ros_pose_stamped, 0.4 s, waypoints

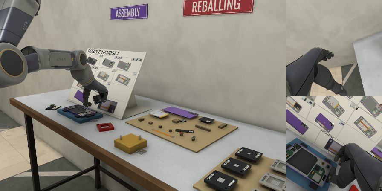R 325 -237 50, 5 17 -98, 97 -26 0, 9, tips 17 30 107, 18 63 108, 6 43 74, -10 40 66, -22 40 58. L 493 278 445, 0 0 -100, -100 0 0, 96, tips 15 12 123, 21 -106 124, 4 -106 125, -13 -107 122, -28 -104 102. Base. Camera -424 -785 335, 89 38 -25, 40 -92 1
right_pose: {position: {x: 0.3248, y: -0.2375, z: 0.0500}, orientation: {x: -0.789, y: -0.608, z: -0.072, w: 0.055}}
right_gripper: {position: 0.0086}
right_thumb: {thumb_x: 0.0174, thumb_y: 0.0298, thumb_z: 0.1066}
right_index: {index_x: 0.0181, index_y: 0.0634, index_z: 0.1079}
right_middle: {middle_x: 0.0063, middle_y: 0.0435, middle_z: 0.0738}
right_ring: {ring_x: -0.0099, ring_y: 0.0398, ring_z: 0.0658}
right_little: {little_x: -0.0219, little_y: 0.0399, little_z: 0.0582}
left_pose: {position: {x: 0.4931, y: 0.2784, z: 0.4454}, orientation: {x: 0.707, y: -0.707, z: 0.000, w: 0.002}}
left_gripper: {position: 0.0960}
left_thumb: {thumb_x: 0.0151, thumb_y: 0.0120, thumb_z: 0.1231}
left_index: {index_x: 0.0211, index_y: -0.1057, index_z: 0.1242}
left_middle: {middle_x: 0.0040, middle_y: -0.1062, middle_z: 0.1253}
left_ring: {ring_x: -0.0125, ring_y: -0.1069, ring_z: 0.1215}
left_little: {little_x: -0.0281, little_y: -0.1044, little_z: 0.1022}
base: {forward: 0.0000, left: 0.0000, turn_left: 0.000}

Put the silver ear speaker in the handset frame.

right_pose: {position: {x: 0.2935, y: -0.3930, z: 0.0675}, orientation: {x: -0.817, y: -0.571, z: -0.070, w: 0.049}}
right_gripper: {position: 0.0105}
right_thumb: {thumb_x: 0.0174, thumb_y: 0.0296, thumb_z: 0.1069}
right_index: {index_x: 0.0171, index_y: 0.0654, index_z: 0.1079}
right_middle: {middle_x: 0.0063, middle_y: 0.0435, middle_z: 0.0734}
right_ring: {ring_x: -0.0099, ring_y: 0.0397, ring_z: 0.0664}
right_little: {little_x: -0.0210, little_y: 0.0388, little_z: 0.0595}
left_pose: {position: {x: 0.4929, y: 0.2782, z: 0.4456}, orientation: {x: 0.707, y: -0.707, z: 0.000, w: 0.002}}
